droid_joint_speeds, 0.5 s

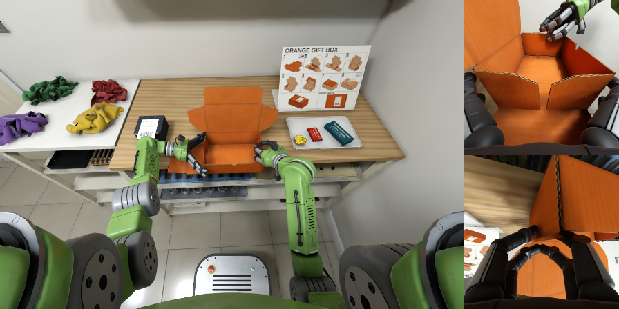R joints -2 -25 30 111 37 -74 -87, 544 -119 963, 77 28 -57, -34 94 -1, 4, tips 18 -11 145, 18 9 144, -18 1 143, -18 -8 144. L joints 17 15 38 21 119 -127 26, 551 94 918, 2 -98 -21, -100 -3 0, 126, tips 18 99 128, 18 -101 129, -18 -100 130, -18 102 129. Torso joints 736. Base. Head 0 56. Camera 104 0 1571, 56 0 -83, 0 -100 0

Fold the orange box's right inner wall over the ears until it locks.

[0.00, 0.05, 0.00, -0.05, 0.07, -0.02, -0.04, 1.00, 0.000, 0.013, -0.009, 0.000, -0.017, -0.013, 0.000, -0.016, -0.014, 0.000, 0.016, -0.014, 0.00, 0.00, 0.00, 0.00, 0.00, 0.00, 0.00, 0.00, 0.000, -0.004, 0.002, 0.000, 0.008, 0.005, 0.000, 0.013, 0.008, 0.000, -0.012, 0.006, 0.000, 0.000, 0.000, 0.000, 0.00, 0.00]
